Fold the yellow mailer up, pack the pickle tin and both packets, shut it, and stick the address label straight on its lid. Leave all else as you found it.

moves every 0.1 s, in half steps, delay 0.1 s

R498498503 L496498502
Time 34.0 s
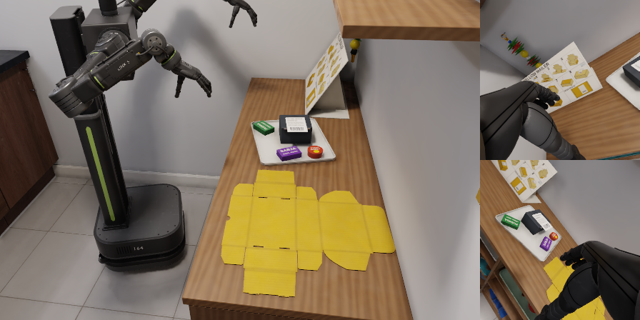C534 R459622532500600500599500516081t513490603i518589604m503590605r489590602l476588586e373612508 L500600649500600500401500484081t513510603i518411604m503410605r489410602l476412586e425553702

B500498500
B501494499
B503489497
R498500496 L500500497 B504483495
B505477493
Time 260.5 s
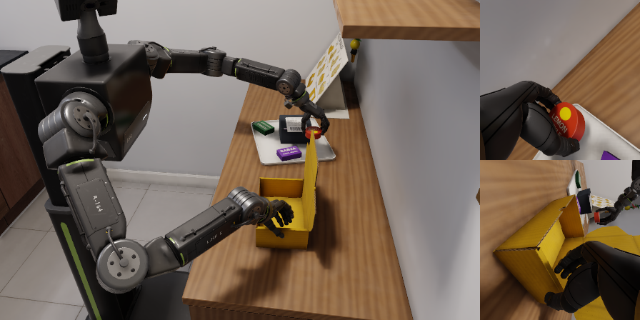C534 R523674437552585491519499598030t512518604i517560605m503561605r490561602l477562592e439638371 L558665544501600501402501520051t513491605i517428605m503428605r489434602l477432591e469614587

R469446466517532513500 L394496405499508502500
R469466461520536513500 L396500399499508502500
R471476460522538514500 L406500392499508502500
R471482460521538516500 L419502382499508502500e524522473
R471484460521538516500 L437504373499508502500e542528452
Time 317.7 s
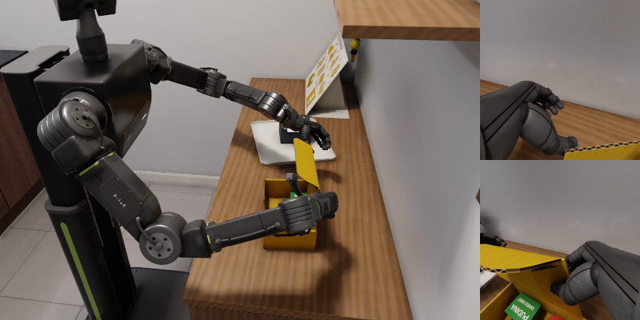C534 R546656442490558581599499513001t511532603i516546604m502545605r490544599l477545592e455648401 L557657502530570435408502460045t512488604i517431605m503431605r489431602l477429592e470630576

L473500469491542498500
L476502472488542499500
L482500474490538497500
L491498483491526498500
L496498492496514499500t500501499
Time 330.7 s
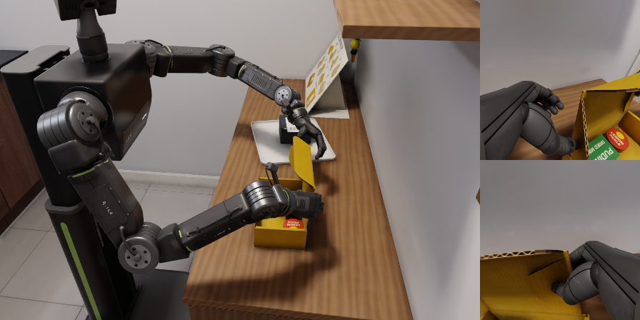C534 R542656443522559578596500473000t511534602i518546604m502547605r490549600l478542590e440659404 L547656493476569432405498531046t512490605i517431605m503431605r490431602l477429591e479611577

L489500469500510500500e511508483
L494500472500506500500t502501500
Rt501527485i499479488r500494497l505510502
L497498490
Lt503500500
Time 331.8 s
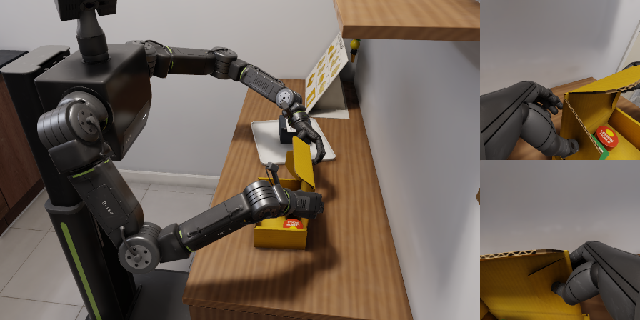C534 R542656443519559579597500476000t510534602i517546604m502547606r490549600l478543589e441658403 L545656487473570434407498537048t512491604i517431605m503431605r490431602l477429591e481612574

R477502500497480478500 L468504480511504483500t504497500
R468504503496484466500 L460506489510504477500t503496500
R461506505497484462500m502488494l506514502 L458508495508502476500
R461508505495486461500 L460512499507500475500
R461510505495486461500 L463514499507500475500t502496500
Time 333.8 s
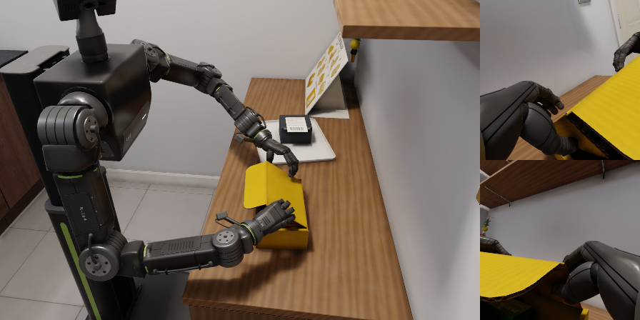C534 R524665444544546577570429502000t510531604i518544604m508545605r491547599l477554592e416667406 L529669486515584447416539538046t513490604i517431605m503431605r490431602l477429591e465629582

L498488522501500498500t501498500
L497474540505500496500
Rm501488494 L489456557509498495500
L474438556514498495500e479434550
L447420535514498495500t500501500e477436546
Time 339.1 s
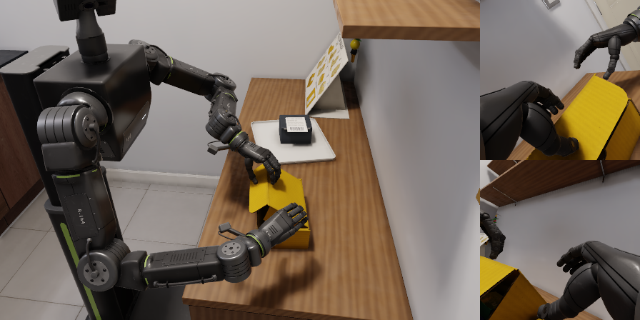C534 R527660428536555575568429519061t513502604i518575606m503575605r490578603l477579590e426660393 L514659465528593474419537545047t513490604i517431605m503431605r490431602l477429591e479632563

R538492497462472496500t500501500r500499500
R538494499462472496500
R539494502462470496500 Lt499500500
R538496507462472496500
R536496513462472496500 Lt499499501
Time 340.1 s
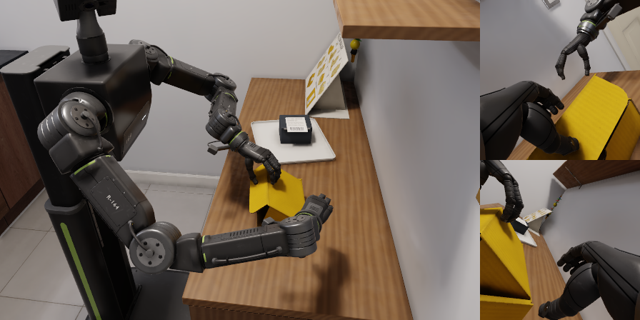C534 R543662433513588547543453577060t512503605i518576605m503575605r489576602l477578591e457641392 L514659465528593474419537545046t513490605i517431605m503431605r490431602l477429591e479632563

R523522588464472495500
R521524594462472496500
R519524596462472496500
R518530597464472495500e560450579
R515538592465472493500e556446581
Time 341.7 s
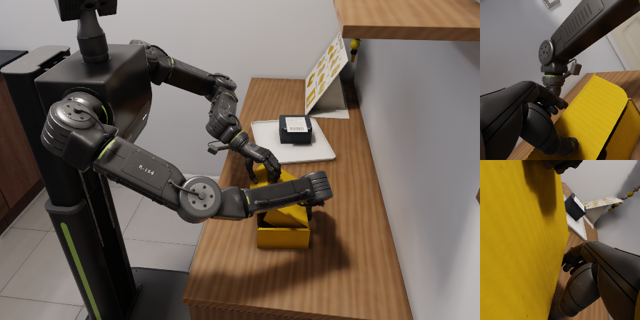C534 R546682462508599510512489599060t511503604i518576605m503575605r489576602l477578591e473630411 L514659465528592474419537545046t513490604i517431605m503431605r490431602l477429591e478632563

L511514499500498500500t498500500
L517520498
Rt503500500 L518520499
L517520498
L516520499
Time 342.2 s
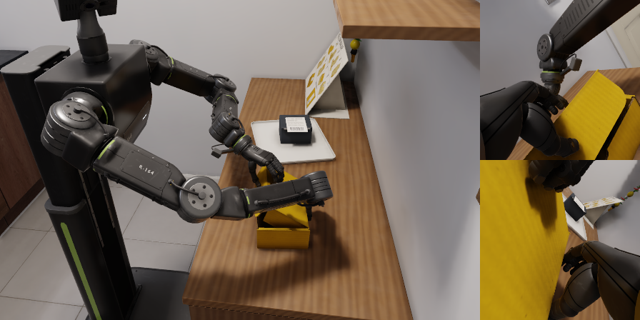C534 R546682462508599510512489599060t512503604i518576605m503575605r489576602l477578591e473630411 L517662465527593474418537544048t512492604i517431605m503431605r490431602l477429591e478633562

Rt503500500 L510524500500498497500
L503528500t498497500
L494530501500500490500t498496500e487516500
L487530500499500479500t498495500e480524503
L486524502498500476500
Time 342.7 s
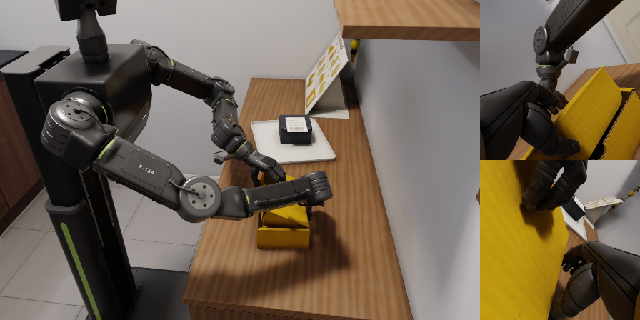C534 R546682462508599510511489599060t512503604i518576605m503575605r489576602l477578591e473630412 L517667465532591474420540544049t513493604i517431605m503431605r490431602l477429591e476636562

Rt504499501 L490516500499500482500t498494500
Lt499496500i500501500r500502500l500502500
Lt500492500i500505500m500502500r500506500l500506500
Rt504501500 L498500499
Rt502505500i500497500m500499500
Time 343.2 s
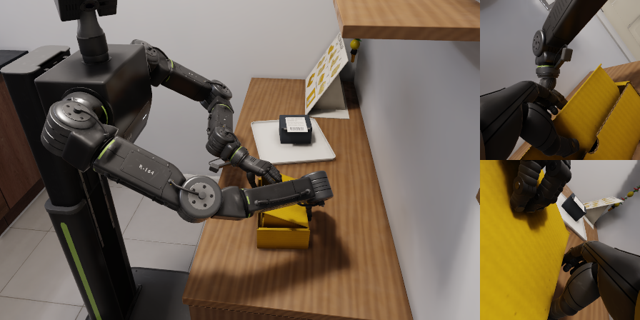C534 R546682462508599510511489599061t512502605i518576605m503575605r489576602l477578591e473630411 L516669465539588474423546544046t513491605i517432606m503432605r490436602l477434591e474638562

Rt501514500i500493500m500496500
Rt501523498i500488499m500494499 L497500500500502510500
Rt501516499i500493500m500496500 L494502501502502524500t500494500
Rt501504500i500500501m501500500 L492502501500504533500t500496500i500503500
Rt501493501i500505501m500503500 L492504501500506533500t499497500i500502500m499500500
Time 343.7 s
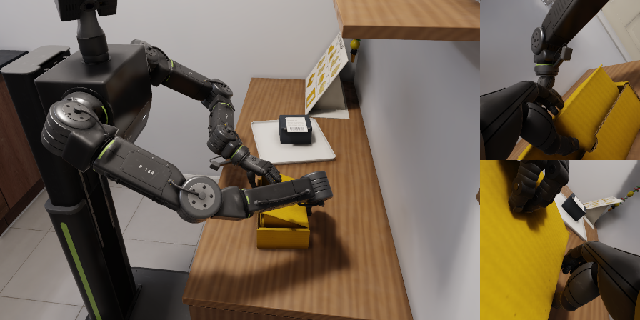C534 R546682462508599510512489599035t512521604i517567605m503570605r489576602l477578591e473631411 L516669465529592474419538544047t514491605i517431606m503431605r490437602l477435591e476637563

Rt501490501i500505500 L492504501500510530500t498498500m500501500
Rt500491500i500504499m500503500 L493506502501512528500m501501500
Rt500492500 L495506504499512527500i500501500m501501500
Rt500491500i500503500r500499500l500499500 L496508502499510527500t500499500r500495500l500495500
Rt500492500i500503500m500502500r500500499l501500500 L496508502499510524500t500501500i500499500l500494500
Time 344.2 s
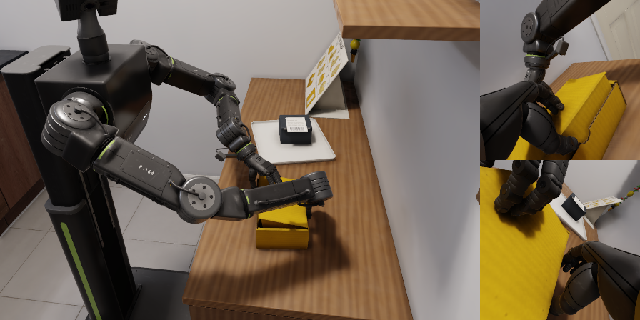C534 R546682462508599510512489599053t512508605i518573605m504574605r489576602l477577591e473631411 L514671466507596472416521550045t512489605i517433606m504431605r490435602l477434591e478632564

Rt500495500i500503500l500501500 L497506500499506517500r500494500
Rl500501500 L497502500m500501500r500498500
hold
Rr500500501
hold
L497500500501502506500m500502501
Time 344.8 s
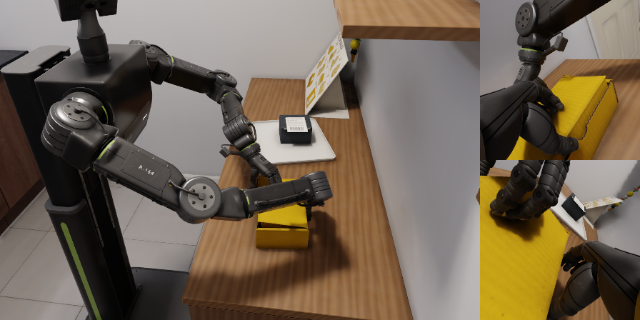C534 R546682462508599510512489599060t512503605i518576605m504576605r489576602l477578591e473631411 L514672466500596472416515553046t512490605i517432606m503430605r490431602l477429591e479630565

L497504500498506516500
L499508502498510526500m500503500
L500508500497512530500
L500510500498510526500
L498512499499506517500
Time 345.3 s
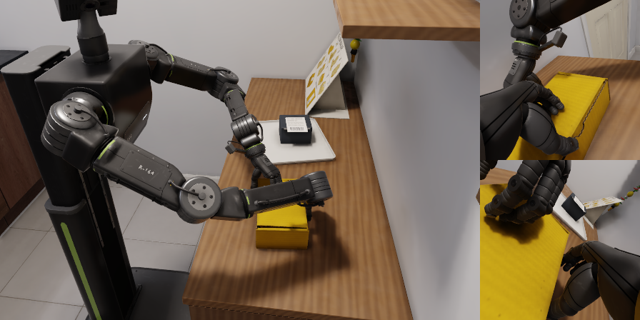C534 R546682462508599510512489599060t512503605i518576605m504576605r489576602l477578591e473631411 L513673466483594471418503558045t512490605i517432606m503433605r490431602l477429591e481626565

L497514500m500499500
hold
hold
hold
Lr499501501
hold
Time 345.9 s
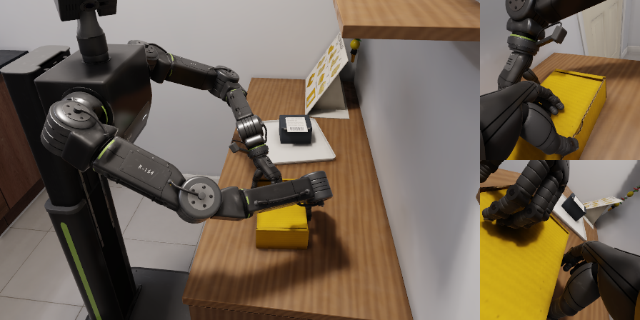C534 R546682462508599510512489599060t512503605i518576605m504576605r489576602l477578591e473631411 L513674466480594471419501559046t512490605i517432606m503432605r490430602l477429591e481626565

Lr498501501
hold
R498496499t500501500i500497500m500497500r500498500l500497501 L496504499
R501478498t500507500i500491500m500492500r500492500l500492501 L496486499r498502501
R504456498t500510500i500488500m500488500r500489500l500488501 L497464500
R508426499t500510500i500488500m500488500r500488500l500489500 L498434509500500500500
R509408492501502498500t500510500i500495500m500495500r500495500l500497500 L498414526501500496500r501500500
R506406466511508493500t500503500i500496500m500496500r500495500l500497500e496476446 L497424563506500489500r501499499e488448554
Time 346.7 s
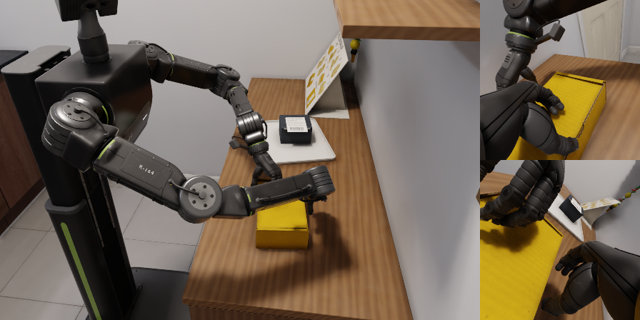C534 R548674462508599510512489599038t512513605i518563605m504563605r489564603l477565592e474627409 L513667467480594471419500558046t512490605i517432606m503432605r488432603l477429591e482622567

R495422438520516487500t500503500e472498415 L498446597511500483500e467448578
R489452410526524482500t501503499i500497500e447524396 L499470623512500479500e445452594
R481476397532528479500t501513497i500493499m500496499e427542398 L498482633513500477500e428456599
R479492390534528479500t500501500i500501500m499500500 L498486637514500475500
R477498389534528479500i500502500 L499488638514500475500
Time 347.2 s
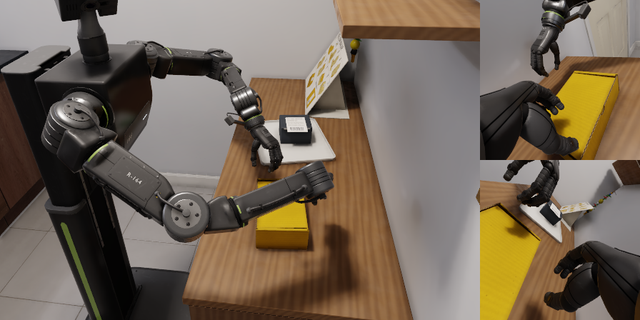C534 R547661447521595523523473593023t513522603i518557605m504559605r489561603l477563592e463632389 L514658489493597477419508558046t512490605i517432606m503432605r489431602l477429591e471612586

R477502389534530479500 L499488638516500477500
R478502392534530479500t500498500m500501500 L500490637516500477500
R478504392533530477500 L497490624514500478500
R479504390533530477500 L498492607512498481500
R479504390533530477500 L499494570507500488500
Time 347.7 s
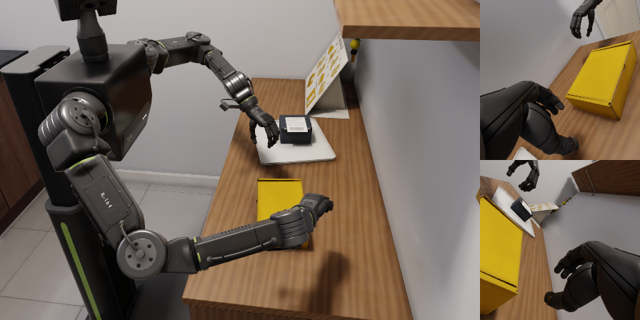C534 R543661425542583538535447577030t512518604i518560605m503561605r489561602l477563592e444641378 L515656517510599487421516559046t512490605i517432606m503432605r489431602l477429591e451603600

R480504391533530477500 L499498534
R481506394533530477500e437536499
R482506403530528480500 L499500502
R485506431521520486500
hold
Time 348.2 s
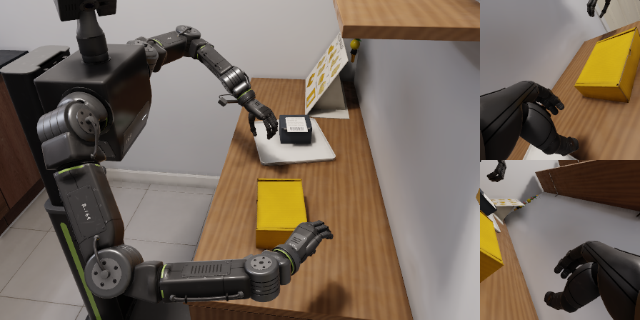C534 R540660404562565545538426555030t512518604i518560605m503561605r489561602l477563592e432648378 L515655524514598489422517560046t512490605i517432606m503432605r489431602l477429591e447601602

hold
hold
R498500499
hold
hold
hold
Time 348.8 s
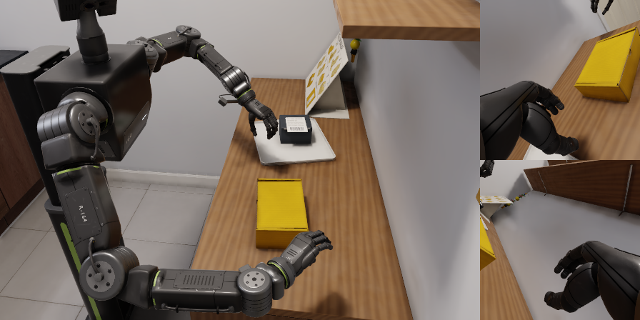C534 R539661401564562544538423552030t512518604i518560605m503561605r489561602l477563592e431649378 L515655524514598489422517560046t512490605i517432606m503432605r489431602l477429591e447601602

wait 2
B500502503
B500507512
L497500500 B499514525
B498521539
B498527551
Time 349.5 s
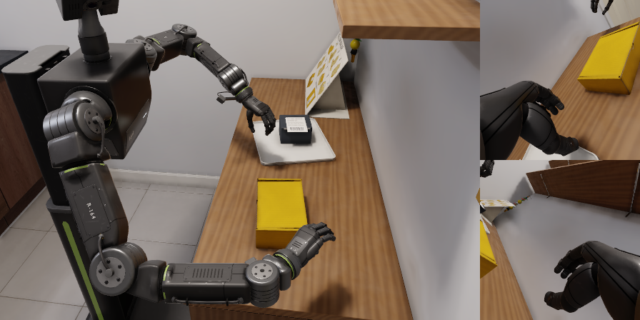C534 R545661415561562549535423554030t512518604i518560605m503561605r489561602l477563592e438649386 L512655536514599491418517555046t512490605i517432606m503432605r489431602l477429591e439601610

B497533562
B496538570
B496541575
B496542578
B495542578
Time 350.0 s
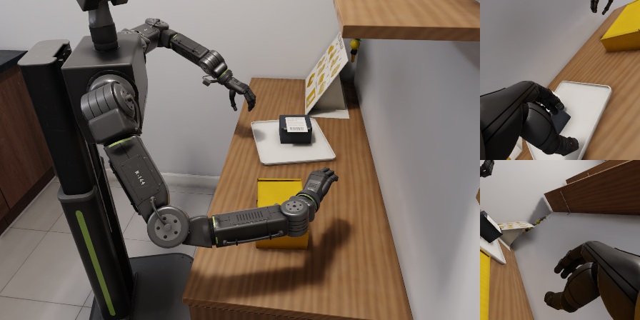C534 R556661475547562562520423561030t512518604i518560605m503561605r489561602l477563592e460649419 L494655583516598494407517532046t512490605i517432606m503432605r489431602l477429591e405601636

B495541576
B496538571
B496534564
B497529555
B498524544
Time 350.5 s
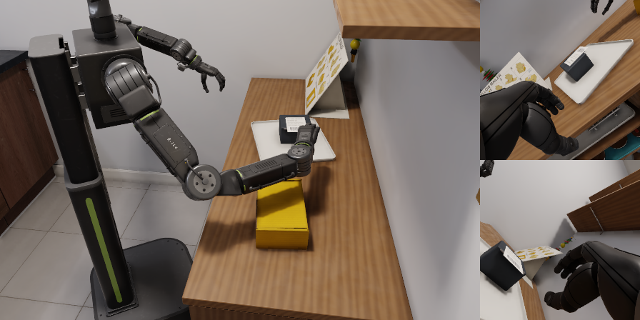C534 R551661533531562572505424564030t512518604i518560605m503561605r489561602l477563592e472649455 L464656623517598498402518508046t512490605i517432606m503432605r489431602l477429591e366601653

B499517531
B500509517
hold
hold
hold
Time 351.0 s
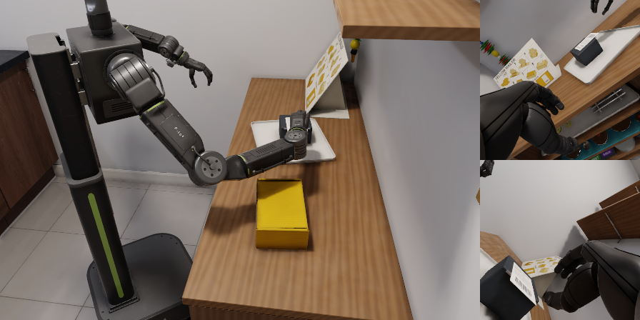C534 R548661546526562574501423564030t512518604i518560605m503561605r489561602l477563592e474649464 L456655631517598499402517502046t512490605i517432606m503432605r489431602l477429591e356601655

hold
hold
hold
hold
hold
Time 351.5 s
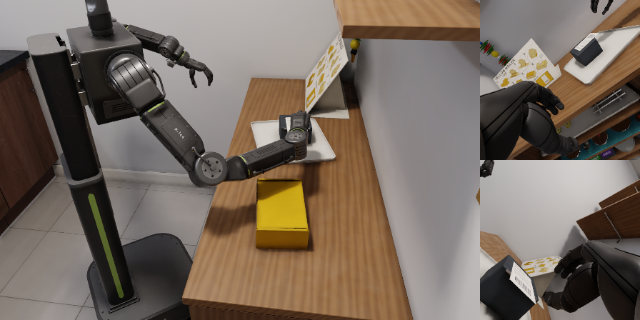C534 R548661547526562574501424564030t512518604i518560605m503561605r489561602l477563592e474649464 L456655631517598499402517502046t512490605i517432606m503432605r489431602l477429591e356601655

R503516510
R506530522500502500500
R508540529
R508536526
R505522516
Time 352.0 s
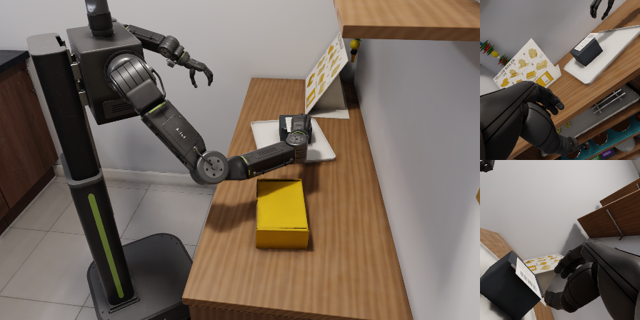C534 R550667550527562574501423564030t512518604i518560605m503561605r489561602l477563592e475650470 L456655631517598499402517502046t512490605i517432606m503432605r489431602l477429591e356601655

hold
hold
R498498499501502498500
hold
hold
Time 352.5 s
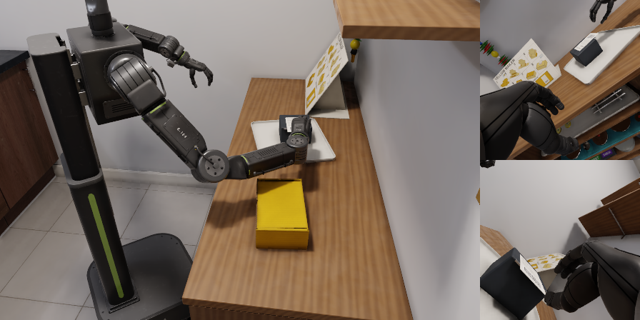C534 R550668551527562574501423564030t512518604i518560605m503561605r489561602l477563592e475651471 L456655631517598499402517503046t512490605i517432606m503432605r489431602l477429591e356601655

R498500499500500500500
R498508506
R497526520
R496536538
R496538548
R498528549
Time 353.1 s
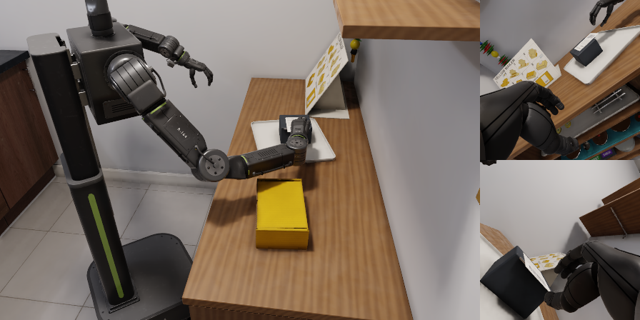C534 R550672555527562574501423564030t512518604i518560605m503561605r489561602l477563592e475652477 L456655631517598499402517502046t512490605i517432606m503432605r489431602l477429591e356601655

R498518542
R497506530
R498502516
hold
hold
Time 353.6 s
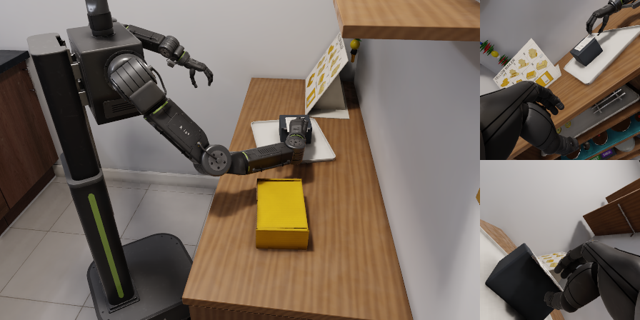C534 R550675563527562574501423564030t512518604i518560605m503561605r489561602l477563592e476652482 L456655631517598499402517503046t512490605i517432606m503432605r489431602l477429591e356601655

hold
Rt500505500i500496500m500495500r500494500l500496500
hold
Ri500496500r500494500l500496500
Rt500504500i500495500m500495500r500494500l500495500
Rt500503500m500495500r500494500l500495500
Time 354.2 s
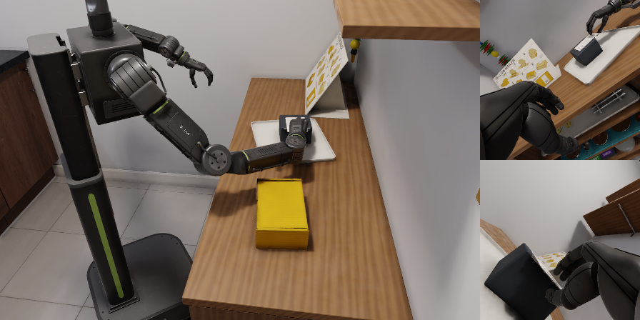C534 R550675563527562574501423564020t513523604i518556605m503556605r489554603l477558592e476652483 L456655631517598499402517502046t512490605i517432606m503432605r489431602l477429591e356601655

Rt500503500i500495500m500495500r500494500l500494500
Rt500503500i500495500m500495500r500494499l500494500
Rt500504500i500495500m500495500r500494499l500494500
Rt500504500i500495500m500495500r500494500l500494500
Rt500504500i500495500m500495500l500494500
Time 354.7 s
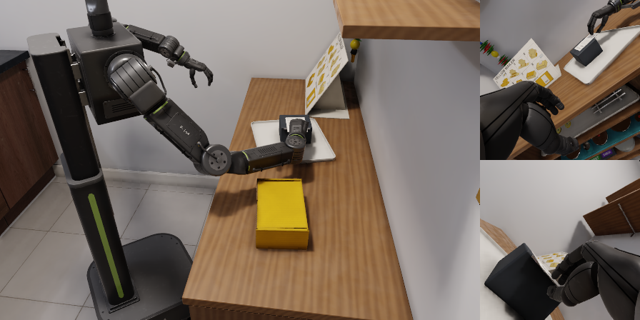C534 R550675563527562574501423564007t513528604i518548605m503548605r489544602l476549592e476652482 L456655631517598499402517503046t512490605i517432606m503432605r489431602l477429591e356601655

Rt500504500m500495500
Rt500504500i500500499m500496500
Rt500505500m500499500
Rt500504499i500496499m501498499r500497500l501496500
R498500499t501511496i500492498m501496498
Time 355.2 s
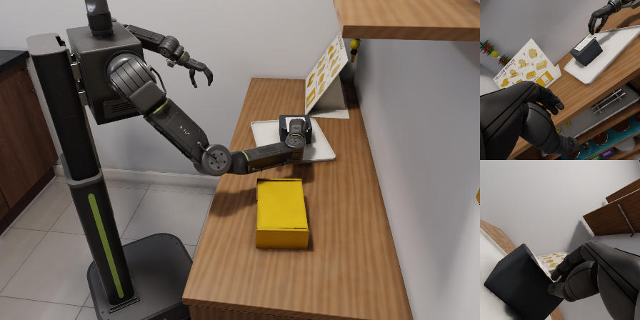C534 R550675563527562574501423564002t513531605i518547605m503545606r489541603l476544592e476652482 L456655631517598499402517503046t512490605i517432606m503432605r489431602l477429591e356601655

Rt502516493i499489497m501494497
R497496500t502517492
R499490502i499490496m500493497
R498482503t501516493
R498474506t501515494
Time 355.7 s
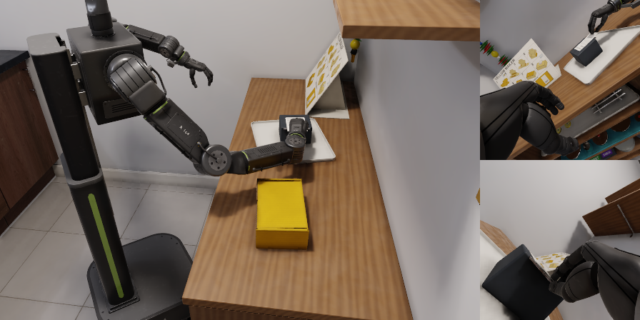C534 R550674563527562574501423564000t513534604i518545605m503544606r489539602l477541592e476652482 L456655631517598499402517503046t512490605i517432606m503432605r489431602l477429591e356601655

R498466509m501495497
R500458510500502500500e511490486
R498452509r501498499
R498444506
R499438502t502512495r500501500
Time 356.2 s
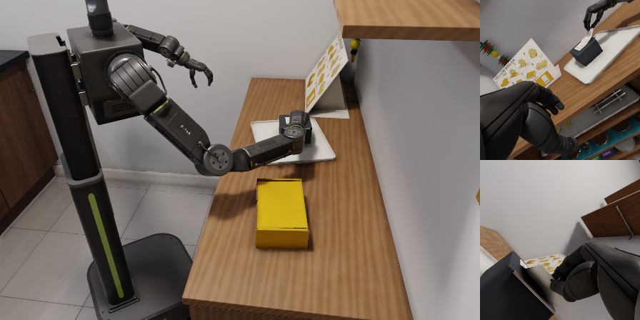C534 R550665565528562573502423564000t513535603i518544605m504544605r490538602l477541592e477651479 L456655631517598499402517502046t512490605i517432606m503432605r489431602l477429591e356601655

R498430499t501507497i499494497m500496498r500501500
R498428496i499494498
R498426496t501507498
R498428496
R498434496
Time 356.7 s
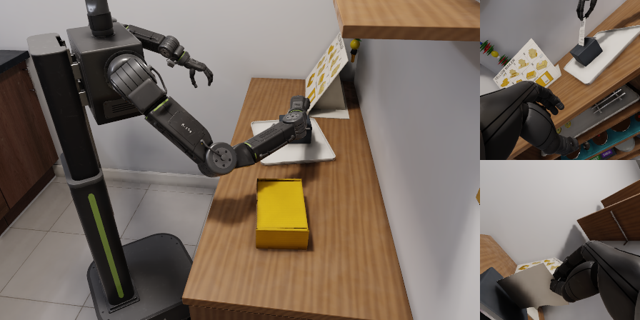C534 R550651565528562573502423564000t513535604i517544605m503543605r490539602l477541592e481646473 L456655631517598499402517502046t512490605i517432606m503432605r489431602l477429591e356601655

R497448498e517476485
hold
hold
hold
R498498499
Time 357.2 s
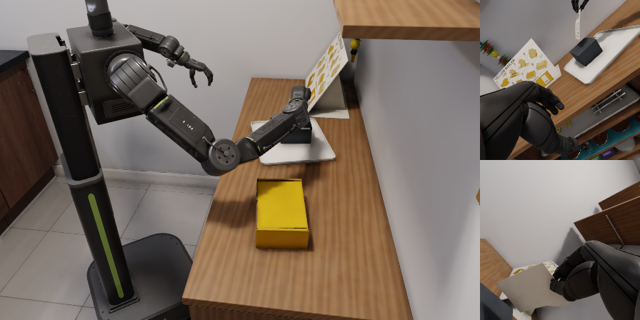C534 R550644565528562573502423564000t513535604i517544605m503543605r490539602l477541592e482643471 L456655631517598499402517503046t512490605i517432606m503432605r489431602l477429591e356601655

hold
hold
Rt501507497i500493497m500497499 B500500495
B501501486
B501501475
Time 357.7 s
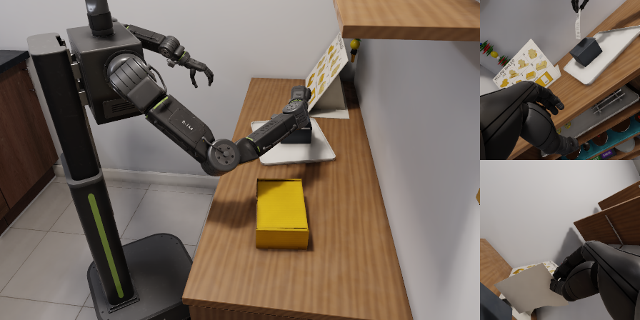C534 R550644562529562573503423564000t513534603i517543605m503543605r490539602l477541592e482643470 L458655630517598499402517504046t512490605i517432606m503432605r489431602l477429591e358601656

B502501465
B503501456
B503502448
B503502440
B504503432
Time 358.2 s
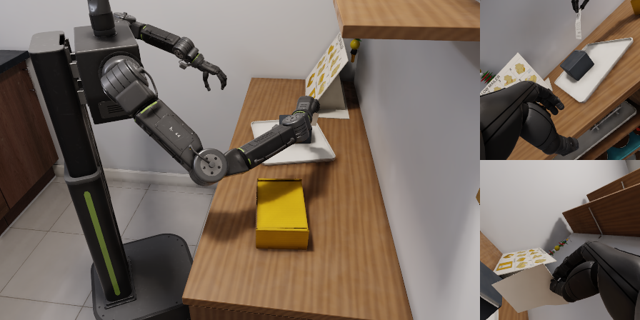C534 R555644536541562567514423563000t513534603i517543605m503543605r490539602l477541592e472643456 L475656618517598496404517521046t512490605i517432606m503432605r489431602l477429591e381601660

B504503426
B504503422
B505503419
B505503417
B505503417
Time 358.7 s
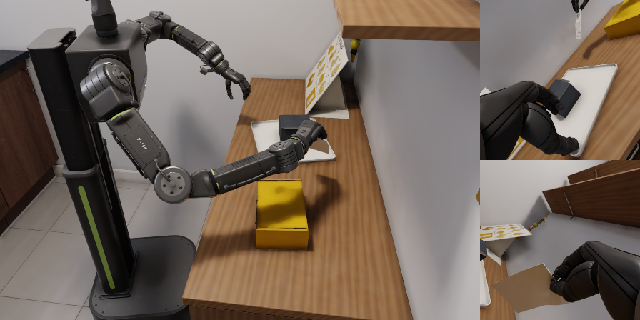C534 R552644490558562553531423556000t513534603i517543605m503543605r490539602l477541592e450643437 L499655592515598492413517547046t512490605i517432606m503432605r489431602l477429591e420601659

B505503418
B505503419
B504502422
B504502428
B504502434
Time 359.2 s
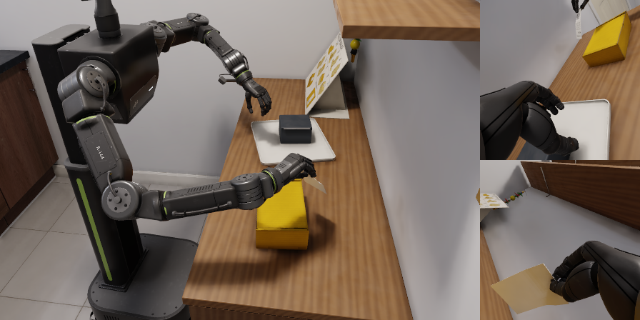C534 R536644447571562534545423545000t513534603i517543605m503543605r490539602l477541592e423643425 L514655559512598488430517570046t512490605i517432606m503432605r489431602l477429591e458601646

B503502441
B503502448
B502502457
B502501467
B501501478
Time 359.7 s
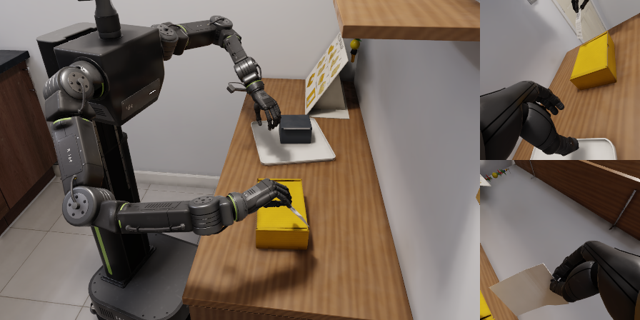C534 R521644423576562521553423536000t513534603i517543605m503543605r490539602l477541592e405643422 L519655538510598486444517581046t512490605i517432606m503432605r489431602l477429591e478601633

B501501488
hold
hold
hold
hold
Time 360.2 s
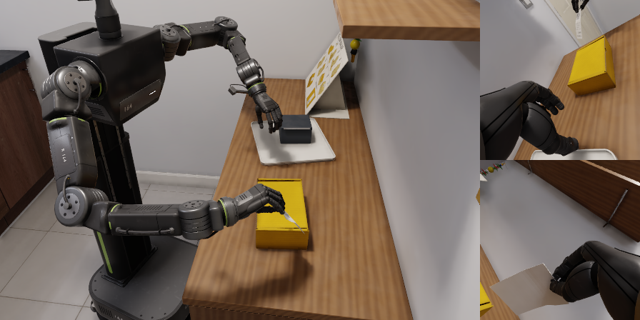C534 R519644421576562519554423535000t513534603i517543605m503543605r490539602l477541592e403643422 L519655535509598485445517582046t512490605i517432606m503432605r489431602l477429591e481601631

hold
R503500532500514500500 L508500471504508501500t500495500i500505500m500506500r501506500l500507500
R507502563499526502500 L516504444510516503500t500489500i500511500m500511500r501511500l500512500
R506502578500530500500 L518504431512518504500t500489500i500512500m500512500r500512500l500512500
R503498571500524497500i499492497m501497498e483496492 L517504435510516503500t500495500i500506500m500505500r500505500l500506500
